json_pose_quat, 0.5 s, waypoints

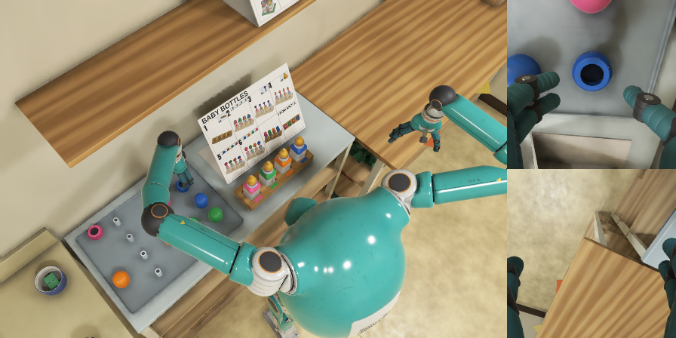R 151 -429 281, 0 0 -100, 75 66 0, 126, tips 0 -75 146, 12 74 147, -12 74 147. L 542 273 81, -2 -1 -100, 98 20 -2, 60, tips 0 40 146, 12 -38 146, -12 -38 147. Base. Camera -221 445 1453, 41 -27 -87, -52 -85 2
{"right": {"position": [0.151, -0.429, 0.281], "rotation": [0.003, 0.412, 0.911, -0.001], "gripper": 0.126, "thumb": [0.000, -0.075, 0.146], "index": [0.012, 0.074, 0.147], "middle": [-0.012, 0.074, 0.147]}, "left": {"position": [0.542, 0.273, 0.081], "rotation": [0.004, -0.632, -0.775, 0.010], "gripper": 0.060, "thumb": [0.000, 0.040, 0.146], "index": [0.012, -0.038, 0.146], "middle": [-0.012, -0.038, 0.147]}, "base": [0.000, 0.000, 0.000]}

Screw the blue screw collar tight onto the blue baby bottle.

{"left": {"position": [0.543, 0.272, 0.022], "rotation": [0.004, -0.631, -0.775, 0.009], "thumb": [0.000, 0.039, 0.146], "middle": [-0.012, -0.038, 0.146]}}
